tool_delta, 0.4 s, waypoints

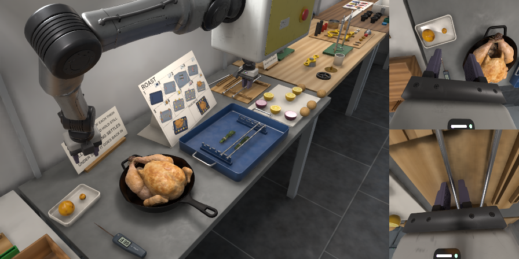R 289 843 1554, 0 100 0, -78 0 62, 20. L -344 645 747, -18 95 25, 82 1 58, 50. Base. Camera 875, 0 60 80, 100 0 0

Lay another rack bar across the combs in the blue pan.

R500499507500500500500 L500500500 B500500500
